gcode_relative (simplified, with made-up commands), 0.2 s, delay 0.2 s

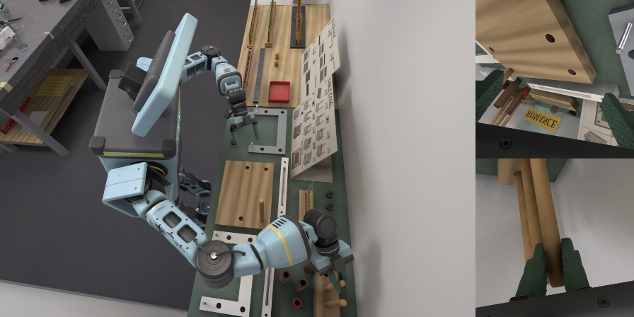R 603 -554 227, 24 -73 -64, 95 32 0, 17. L 378 68 138, 14 -69 -71, 79 51 -34, 110. Base. Camera 372 -605 1084, -4 52 -85, 99 -7 -9

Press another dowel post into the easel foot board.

T1 G91 G1 X0.2 Y-0.1 Z42.1 A0.0 B0.0 C0.0 S0.0
